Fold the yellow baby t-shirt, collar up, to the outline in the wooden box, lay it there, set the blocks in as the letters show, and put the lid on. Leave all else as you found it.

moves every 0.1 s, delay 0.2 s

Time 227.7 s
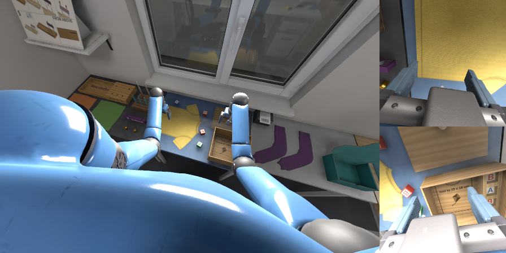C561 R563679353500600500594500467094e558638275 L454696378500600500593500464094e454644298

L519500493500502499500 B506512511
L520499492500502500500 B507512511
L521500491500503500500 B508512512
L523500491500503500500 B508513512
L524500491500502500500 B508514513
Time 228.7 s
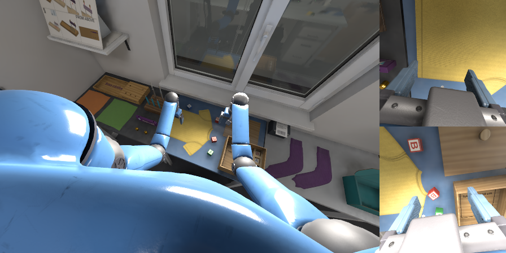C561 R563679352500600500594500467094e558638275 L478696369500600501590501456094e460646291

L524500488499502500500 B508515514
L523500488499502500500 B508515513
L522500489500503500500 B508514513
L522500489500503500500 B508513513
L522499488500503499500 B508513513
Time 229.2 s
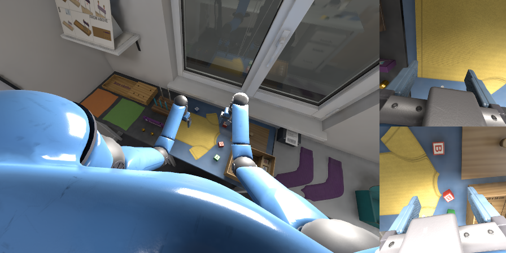C561 R563679352500600500594500467094e558638274 L490696363500600500588500452094e463647288

L522499488 B508513512
L520500489500502500500 B507513512
L519500489500502500500 B507512511
L517500489500502500500 B507511511
L516499490500502500500 B506510510
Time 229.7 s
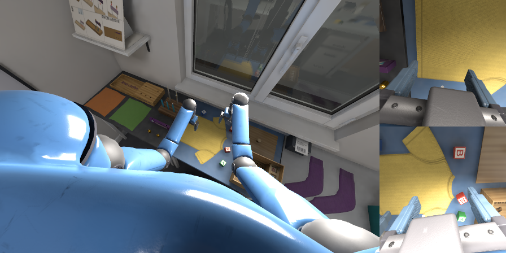C561 R563679352500600500594500467094e558638275 L503696357500600500585500447094e466647286

L515500491500502500500 B505510509
L514500491500502500500 B505509508
L512499492 B505508507
L511499493500501499500 B504507507
L510500494500502499500 B504506506
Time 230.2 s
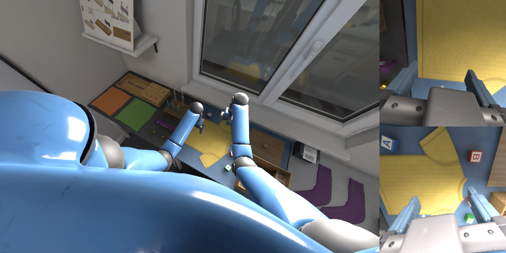C561 R563679352500600500594500467094e559638274 L510696352500600500583501444094e468647284

L508500495 B503505505
L506499496 B502504504
L505499496 B502503503
L503500497
hold
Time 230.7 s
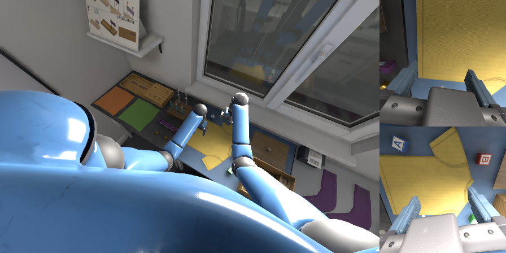C561 R563679352500600500594500467094e559638274 L515696349500600500582500443094e469647284

hold
hold
hold
hold
hold
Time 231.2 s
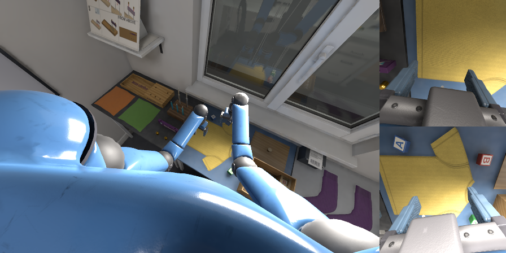C561 R563679352500600500594500467094e558638274 L516696348500600500582500443094e469647284

R500502500 L500499500
R500505500e500506500 Le501505501
R500510500e500511500 Le501511501
R500513500e500515500 Le501514502
R500515500e500517500 Le502516503
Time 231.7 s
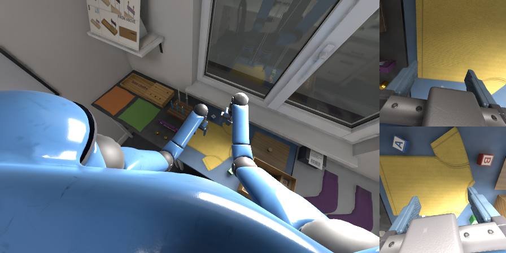C561 R563679352500600500594500467094e559638275 L516694348500600500582500443094e470647284

R500517500e500518500 Le502517503
R500517500e500518500 Le503517504
R500516500e500517500 Le503515504
R500513500e500514500 L500500500e502513503
R500510500e500511500 Le502509502
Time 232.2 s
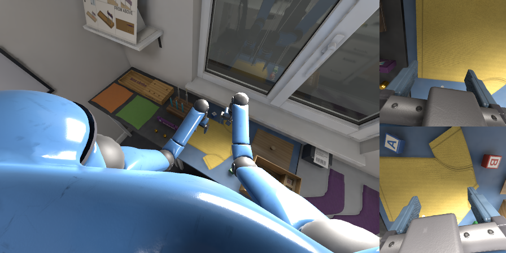C561 R563679352500600500594500467094e559637274 L516684348500600500582500443094e471646285

R500506499e500506500
hold
hold
R501502501500497500500 L501502502500497500500
R502503503500494500495 L501503506500493500495
